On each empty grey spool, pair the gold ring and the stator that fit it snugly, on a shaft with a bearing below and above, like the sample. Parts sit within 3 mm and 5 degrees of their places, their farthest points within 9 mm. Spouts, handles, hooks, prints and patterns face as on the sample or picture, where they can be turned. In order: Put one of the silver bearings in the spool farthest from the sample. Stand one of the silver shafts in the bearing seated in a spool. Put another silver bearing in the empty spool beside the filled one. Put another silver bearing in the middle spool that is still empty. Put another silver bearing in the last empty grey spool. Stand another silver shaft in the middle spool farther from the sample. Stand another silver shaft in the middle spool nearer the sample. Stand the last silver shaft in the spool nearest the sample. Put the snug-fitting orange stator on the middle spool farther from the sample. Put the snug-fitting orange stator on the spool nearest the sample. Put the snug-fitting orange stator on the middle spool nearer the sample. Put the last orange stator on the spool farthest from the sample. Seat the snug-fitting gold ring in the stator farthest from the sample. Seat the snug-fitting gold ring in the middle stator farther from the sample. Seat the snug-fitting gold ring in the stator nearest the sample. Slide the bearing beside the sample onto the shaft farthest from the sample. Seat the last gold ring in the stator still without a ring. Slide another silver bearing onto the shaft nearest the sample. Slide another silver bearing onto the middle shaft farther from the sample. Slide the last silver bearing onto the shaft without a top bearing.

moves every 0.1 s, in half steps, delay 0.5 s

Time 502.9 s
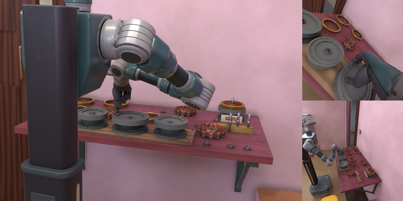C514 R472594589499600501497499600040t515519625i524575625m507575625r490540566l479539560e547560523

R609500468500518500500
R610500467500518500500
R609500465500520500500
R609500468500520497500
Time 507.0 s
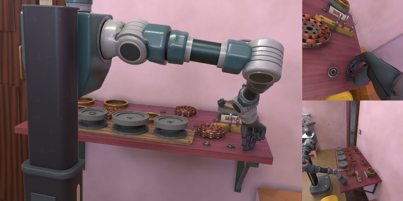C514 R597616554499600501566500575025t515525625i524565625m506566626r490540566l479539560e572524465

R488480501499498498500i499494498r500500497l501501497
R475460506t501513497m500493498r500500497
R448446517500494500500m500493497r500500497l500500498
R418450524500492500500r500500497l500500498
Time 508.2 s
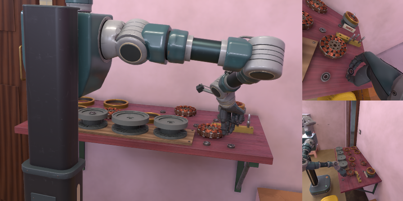C514 R571602562500600500559500581023t515527624i523565625m506565625r490541558l479541553e572523465

R390474533498488501500
R390476533500488500500
R388478534500488500500
R387480533500488500500
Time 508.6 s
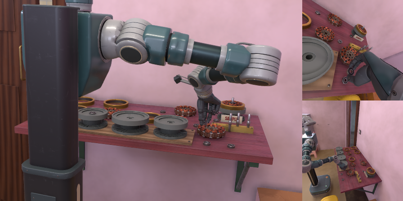C514 R549595569499600501552500586023t515527624i523565625m506565625r490542557l478542551e572529473

R387480533500488500500e467546593
R387480533500488500500e460540596
R388478534500488500500e454536598
R390480533500490500500e445532597
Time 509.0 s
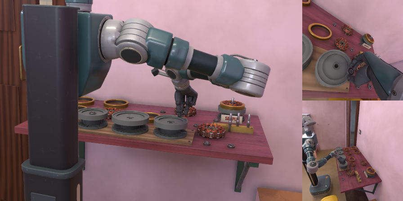C514 R527590576499600500544500590022t515527624i523565625m506565625r490542556l478542551e569541488

R391482532500490500500e442526592
R397486530500490500500
R418502524500490500500
R442520516
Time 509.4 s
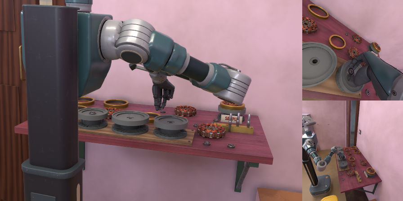C514 R504586583499600500536500593022t515527624i523565625m506565625r490542556l478542551e561551508

R468526507501496502500
R484524502
R494514499
hold
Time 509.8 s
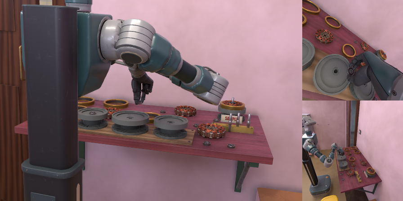C514 R484584589499600500530500595022t515527624i523565625m506565625r490542556l478542551e548556526

hold
hold
hold
hold
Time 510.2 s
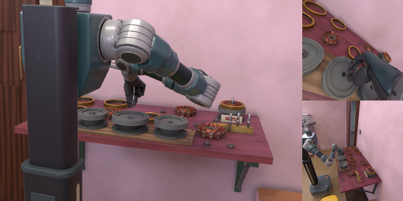C514 R480589590499600501528500596022t515527624i523565625m506565625r490542556l478542551e545558527

hold
R496518498500500497500
R496538498
R496546498
R499538498
R499528498e502504493
R499522498
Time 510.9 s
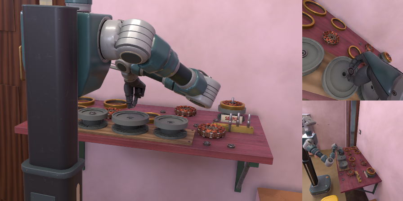C514 R480590590499600501528500596022t515527624i523565625m506565625r490542556l478542551e545559526

R499512498
R498508497t500510498i500496499m500494498
Rt500503500i500499500m500498500
R497500500t500499500i500501500m500501500
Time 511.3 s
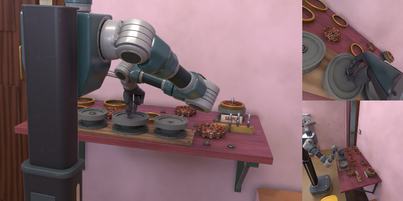C514 R480598590500600500528500596022t515527624i523565625m506565625r490542556l478542551e545562524

Rt500499500i500501500m500501500
Rt500498500i500502500m500502500
Rt500497500i500503500m500502500
Rt500494500i500506500m500506500r500499501l500499501
